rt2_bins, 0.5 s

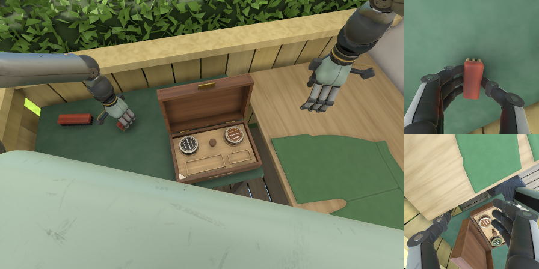R 556 -242 301, -1 0 -100, -100 -1 1, 78, tips 0 -49 145, 23 47 147, 0 47 147, -23 47 147. L 474 444 39, 1 -1 -100, 32 95 0, 29, tips 0 25 145, 23 -21 147, 0 -21 147, -23 -21 147. Base. Head 12 64. Camera 114 14 797, 43 9 -90, 21 -98 0

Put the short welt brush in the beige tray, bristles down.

0 128 128 128 128 128 128 97 128 128 128 128 128 128 128 128 128 128 128 128 119 118 178 126 129 120 227 128 127 127 128 130 127 128 130 127 128 130 127 128 128 128 128 128
